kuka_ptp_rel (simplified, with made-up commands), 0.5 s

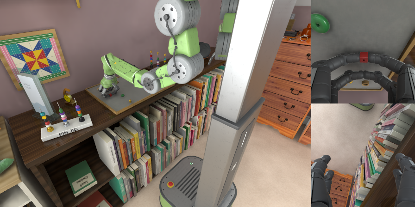R joints 62 -30 81 60 124 143 37, 252 -525 85, 0 -1 -100, 91 41 0, 126, tips 18 -74 147, 18 74 147, -18 74 147, -18 -74 147. L joints 7 -15 59 56 31 -94 -69, 580 246 17, 37 0 -93, 1 100 0, 10, tips 18 13 130, 18 -12 130, -18 -5 130, -18 7 130. Torso joints 773. Base. Camera -303 665 549, 61 -57 -55, -69 -72 -3

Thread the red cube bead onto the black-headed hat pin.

L: PTP_REL {A1 8.21, A2 -5.20, A3 8.18, A4 4.50, A5 8.95, A6 -11.21, A7 -4.93}
L: GRIP(0.0)
